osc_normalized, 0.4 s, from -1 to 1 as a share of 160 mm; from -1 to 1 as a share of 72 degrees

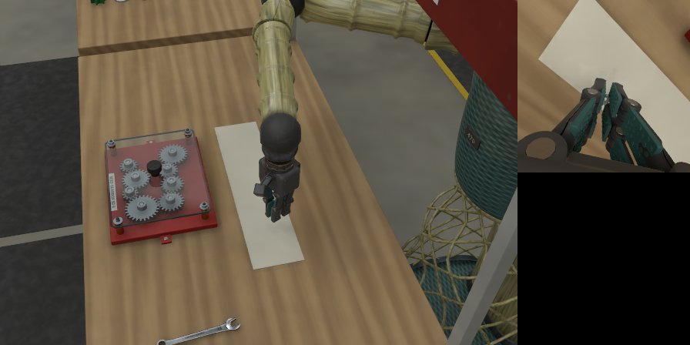R 658 6 66, -1 1 -100, 44 -90 -1, 8. Base. Camera 904 879 1090, -16 -69 -71, -98 22 0

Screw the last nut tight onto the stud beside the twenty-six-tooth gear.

[0.466, -0.067, 0.189, 0.000, -0.006, 0.443, 0.91, 0.000, 0.000, 0.000]
